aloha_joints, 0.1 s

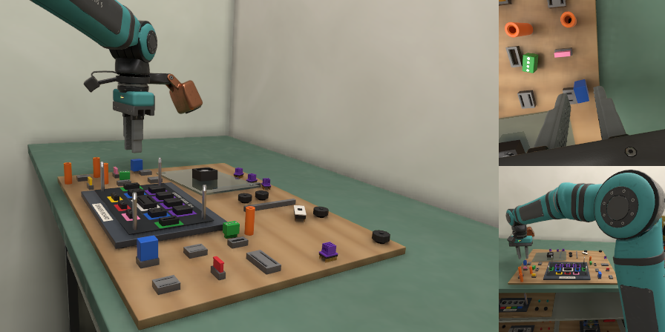R joints -65 15 90 0 75 38, 378 670 75, -1 0 -100, -44 90 0, 28. Camera 411 -262 256, 24 94 -23, 97 -23 5
[-1.127, 0.262, 1.574, 0.006, 1.306, 0.671, 0.26]

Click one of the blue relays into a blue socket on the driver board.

[-1.121, 0.270, 1.584, 0.002, 1.281, 0.657, 0.26]
